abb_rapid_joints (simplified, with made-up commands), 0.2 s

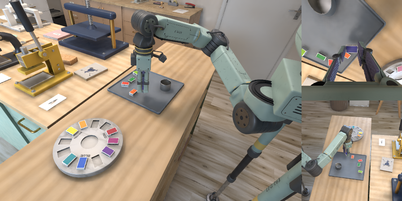R joints 54 107 -67 107 -66 106 -151, 653 22 69, 0 0 -100, -51 86 0, 33. Torso joints 569. Base. Camera 382 518 466, 32 -69 -64, -89 -46 5
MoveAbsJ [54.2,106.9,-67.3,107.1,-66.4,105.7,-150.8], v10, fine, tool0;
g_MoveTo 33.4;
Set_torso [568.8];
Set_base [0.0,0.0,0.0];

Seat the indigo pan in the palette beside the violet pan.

MoveAbsJ [48.2,109.1,-67.6,106.2,-64.6,104.8,-149.2], v300, fine, tool0;
g_MoveTo 30.6;
Set_base [0.0,0.1,0.0];
